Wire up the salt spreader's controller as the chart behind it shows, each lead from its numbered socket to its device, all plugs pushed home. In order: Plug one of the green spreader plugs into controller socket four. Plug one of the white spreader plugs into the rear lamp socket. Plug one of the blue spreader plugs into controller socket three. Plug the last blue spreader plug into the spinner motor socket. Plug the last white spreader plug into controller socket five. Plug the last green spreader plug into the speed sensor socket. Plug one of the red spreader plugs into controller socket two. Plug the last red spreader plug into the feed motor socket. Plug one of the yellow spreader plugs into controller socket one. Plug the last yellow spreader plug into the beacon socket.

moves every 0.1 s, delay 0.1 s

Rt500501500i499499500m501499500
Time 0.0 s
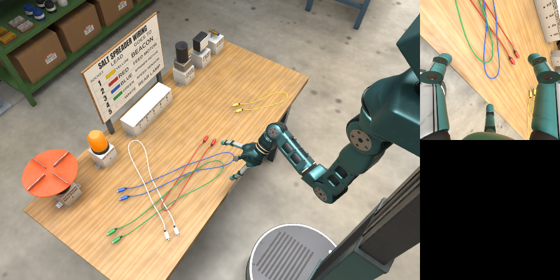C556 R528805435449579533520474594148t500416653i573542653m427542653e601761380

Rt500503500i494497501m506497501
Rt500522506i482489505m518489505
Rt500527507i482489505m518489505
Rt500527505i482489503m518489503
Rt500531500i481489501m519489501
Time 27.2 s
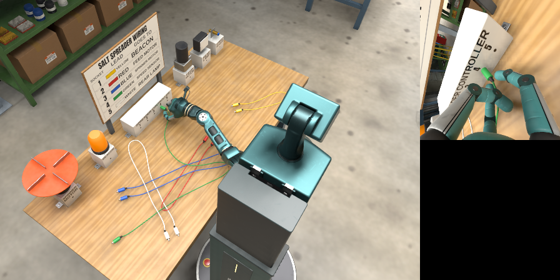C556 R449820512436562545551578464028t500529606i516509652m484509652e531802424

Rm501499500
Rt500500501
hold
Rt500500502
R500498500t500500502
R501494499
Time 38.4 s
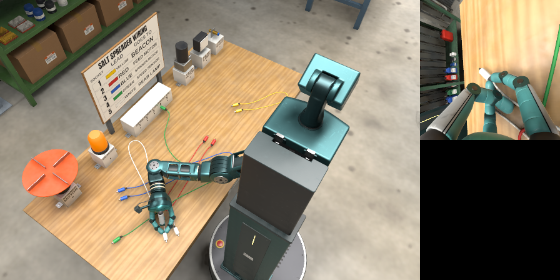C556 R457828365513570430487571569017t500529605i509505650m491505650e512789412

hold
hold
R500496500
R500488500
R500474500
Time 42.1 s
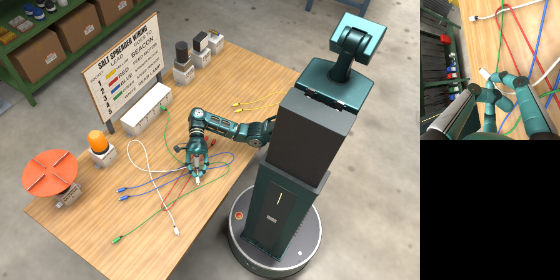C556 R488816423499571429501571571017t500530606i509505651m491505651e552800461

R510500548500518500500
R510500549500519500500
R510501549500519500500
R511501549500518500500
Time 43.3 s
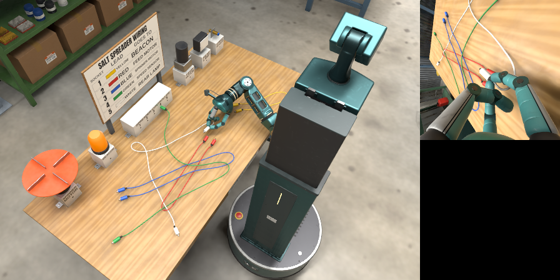C556 R501816490445571456555571544017t500530606i509505651m491505651e583812476

R509500549500519500500
R508500549501519500500
R508500549501519500500
R508500548500519500500
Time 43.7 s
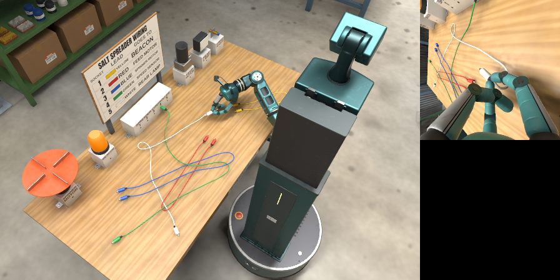C556 R505816509435570470564571529017t500529607i509505651m491505651e586812479

R508501548500519500500
R508501548501519500500
R507501547501519500500
R506501547500519499500
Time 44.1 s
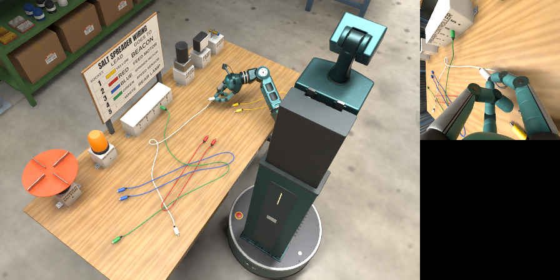C556 R508817531430570489570571511017t500530606i509505651m491505651e588811483

R506501546500519499500
R506500546501519500500
R505501545501519500500
R504501545500520500500
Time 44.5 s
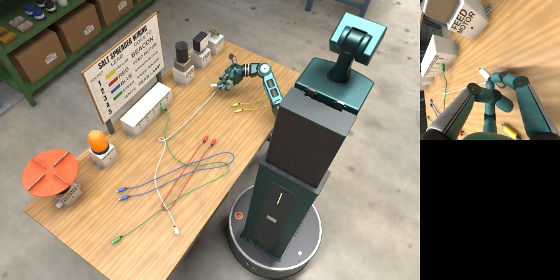C556 R511817551430571509570571491017t500529607i509505651m491505651e588809487

R503501544500520500500
R501502542501519500500
R499502540501519500500
R497503535501518500500
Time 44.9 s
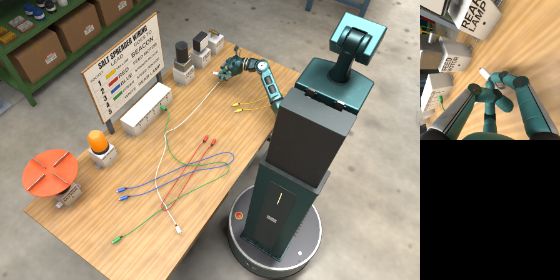C556 R513818573436571530564571469017t500530606i509505651m491505651e586805492

R495503530501516500500
R492503523500512500500
R491503516500508500500
R494502508
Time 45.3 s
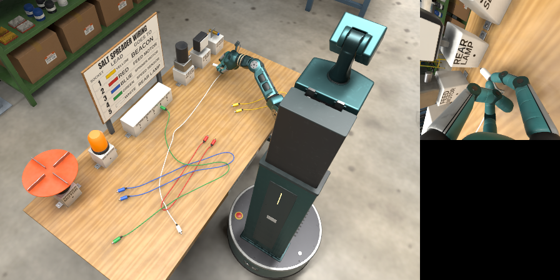C556 R511819586444571543556571457017t500530606i509505651m491505651e581801496

hold
hold
hold
R496501503503500504500
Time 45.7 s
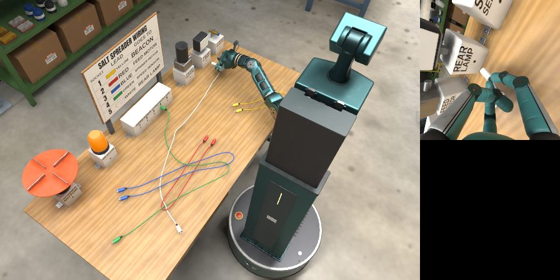C556 R510820587445571544555571456017t500529607i509505651m491505651e581801496

R492503507505500507500
R492503508504500505500
R493500507
R494499504
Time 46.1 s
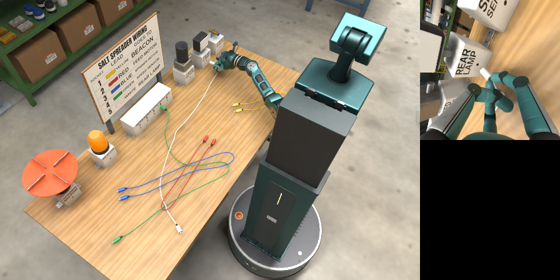C556 R507820590440565547550576460017t500530606i509505651m491505651e580799497

R495500502
R496499502
R496499503
R495499503
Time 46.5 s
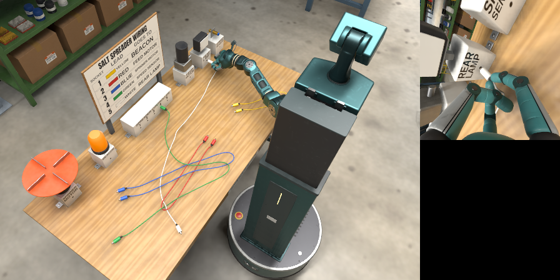C556 R505820591440565547550576460017t500529607i509505651m491505651e579798498

R494500503t500500498
R493499504t500499497
R492498505
R491498506
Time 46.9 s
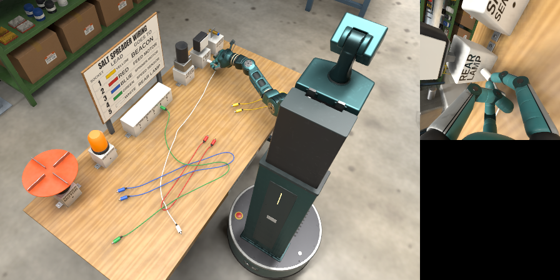C556 R503820593440565547550576459017t500529604i509505650m490506651e577796500

R490499506
R491499505t500501501
Rt500501502
R498498501
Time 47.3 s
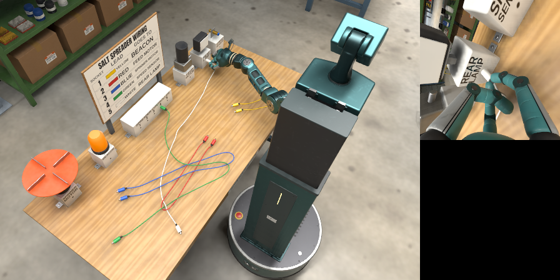C556 R502820593440565547551576459017t500529604i509505650m490506650e576794501

R500498499t500500502
R501499499
R502499498
hold
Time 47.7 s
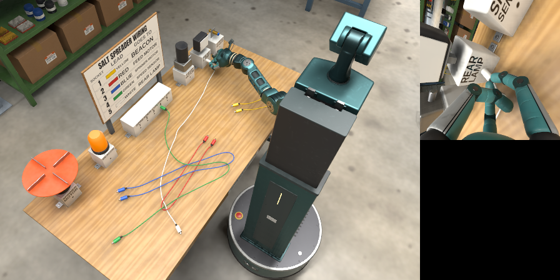C556 R502820593440565547551576460017t500529606i509505650m490506651e577796500

Rt500500497
Rt500500498
hold
Ri506503500m494504500
Rt500500501i508504499m492504499
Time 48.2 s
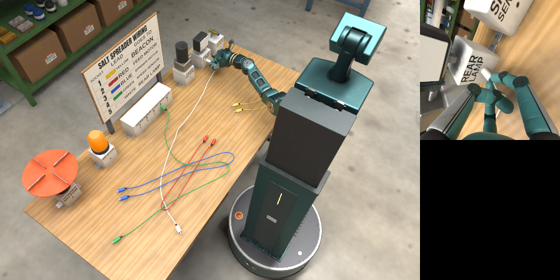C556 R502820593440565547550576460017t500529604i509505650m490506651e577796500

Rt500500502
Ri505503501m495503501
Ri500500502m500500502
Rt500500498i498499502m502499502
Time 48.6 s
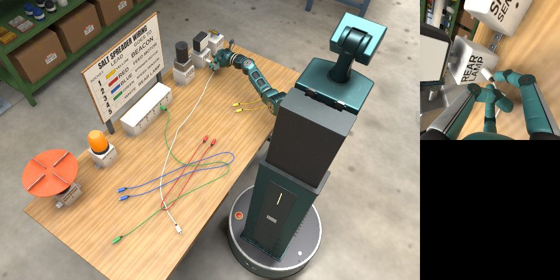C556 R503820593440565547550576460029t500529606i517510650m483510650e577796500

Rm503498501
Ri498499501
hold
hold
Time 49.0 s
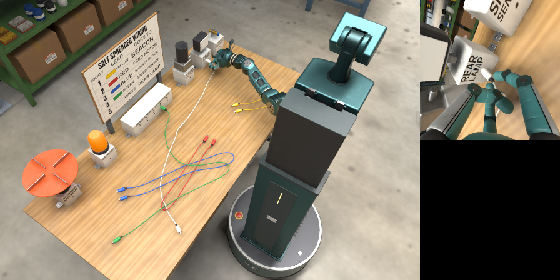C556 R503820593440565547550576460025t500529604i514508652m486508652e577796500

R502495499t500500501
R503489498
R507482495t500500502
R510479491
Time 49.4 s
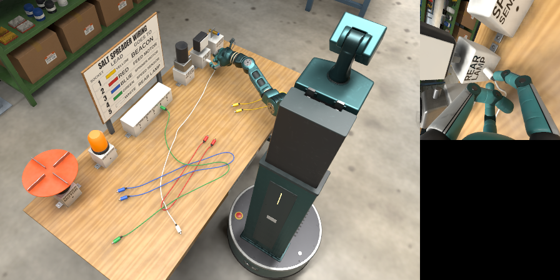C556 R504816592440565547550576460025t500529606i514508652m486508652e578797499

R509483486499499500500
R505491480499496500500
R500495470500491500500
R495497461500487500500
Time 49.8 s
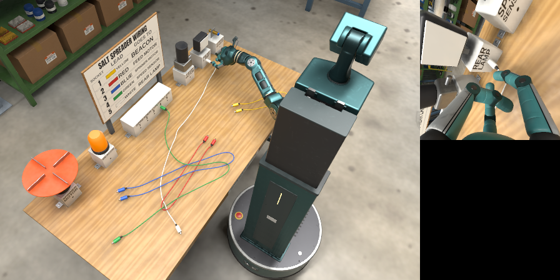C556 R506811583437565543553576463025t500530606i514508652m486508652e581802494

R491498456500484500500
R488500453500483499500
R487501453500483499500
R486501454499483500500
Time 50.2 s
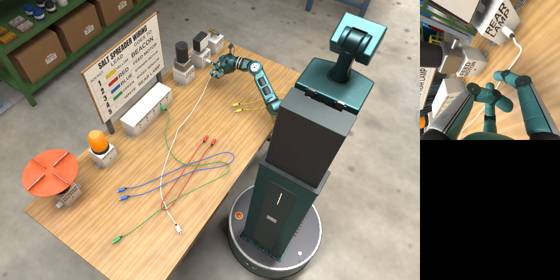C556 R502810565431565530560576474025t500529607i514508652m486508652e583806489

R486502454499482500500
R485502454500482500500
R485502454500483500500
R485502454500483499500
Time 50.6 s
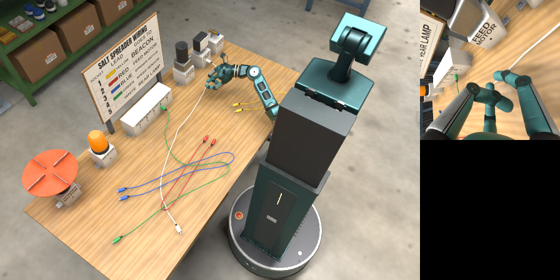C556 R495811542425566509565575492025t500529607i514508652m486508652e583809483

R485503454500482499500
R484503455499482500500
R485503457499483500500
R486504460500483499500
